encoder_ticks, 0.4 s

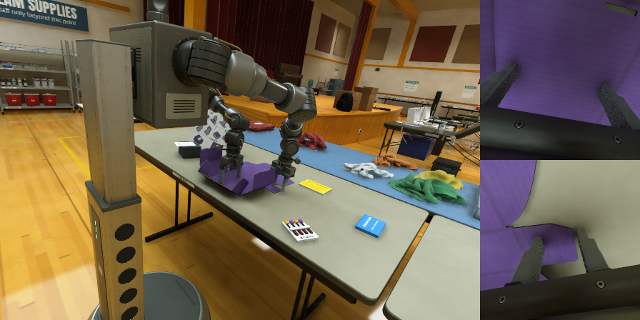R joints 78 12 -121 60 -53 10 -40, 574 -174 819, -5 7 -100, 6 -100 -7, 44. L joints 69 1 -108 81 -69 -18 83, 437 25 815, 0 0 -100, 100 5 0, 106. Torso joints 845. Base. Camera -331 -813 1319, 66 67 -33, 74 -67 11
2930,2183,669,2734,1442,2160,1595,44,2834,2064,820,2973,1265,1845,2989,106,845,0,0,2048

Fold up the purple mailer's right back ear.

2921,2164,666,2707,1443,2168,1593,44,2823,2062,811,2952,1281,1843,2970,106,844,0,0,2048
